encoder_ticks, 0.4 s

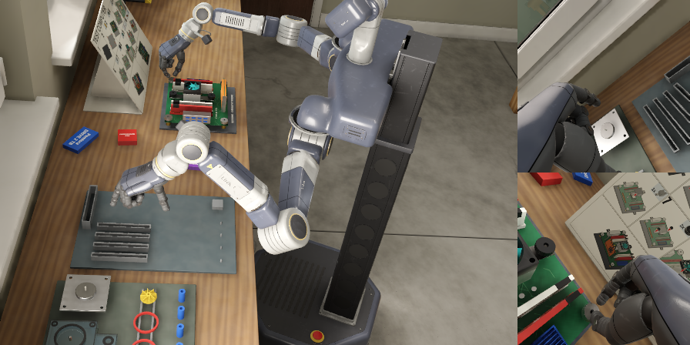R joints 34 80 -76 50 95 -63 -37, 668 -211 60, 0 0 -100, 69 72 0, 1, tips 16 35 122, 17 59 123, 6 43 73, -10 40 65, -22 39 59. L joints 93 84 -46 85 74 -96 3, 380 573 252, 0 1 -100, -94 -34 -1, 72, tips 15 13 123, 15 -106 123, 6 -43 74, -10 -40 66, -21 -39 59. Torso joints 457. Base. Camera -116 1498 1293, 18 -73 -66, -94 -33 11
2440,2961,1181,2614,3132,1330,1623,1,16,35,122,17,59,123,6,43,73,-10,40,65,-22,39,59,3105,3002,1529,3013,2889,961,2077,72,15,13,123,15,-106,123,6,-43,74,-10,-40,66,-21,-39,59,457,0,0,2048

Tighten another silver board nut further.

2440,2938,1179,2609,3122,1346,1612,17,15,24,125,15,69,126,6,43,75,-10,40,66,-21,39,60,3105,3002,1529,3013,2889,961,2077,72,15,12,123,15,-106,124,6,-43,74,-10,-40,66,-21,-39,59,457,0,0,2048
